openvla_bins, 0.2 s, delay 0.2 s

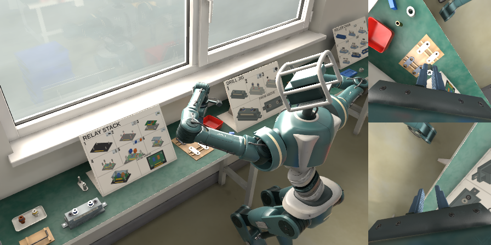R 609 -79 1898, 0 79 62, -99 -11 13, 28. L 81 11 1698, 0 79 61, -26 59 -76, 12. Base. Camera 1229, 0 -79 -61

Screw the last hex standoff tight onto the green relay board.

128 128 128 128 128 128 64 128 128 128 128 128 128 0 128 99 128
